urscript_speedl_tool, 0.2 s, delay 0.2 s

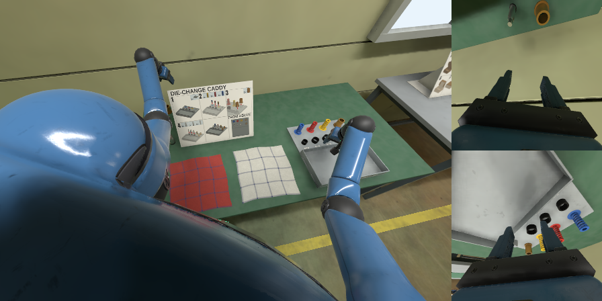R 517 642 448, 19 93 32, -86 0 51, 56. L -329 547 809, 4 83 56, -97 -10 21, 60. Base. Camera 760, 0 84 54, 100 0 0

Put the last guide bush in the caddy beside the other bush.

speedl(in_tool([0.000, 0.000, 0.000, 0.00, 0.00, 0.00]), a=5) # right
rq_move(104) # right
speedl(in_tool([0.153, 0.046, 0.143, -0.03, -0.20, -0.32]), a=5) # left
rq_move(92) # left
set_base([0.000, 0.000, 0.00])
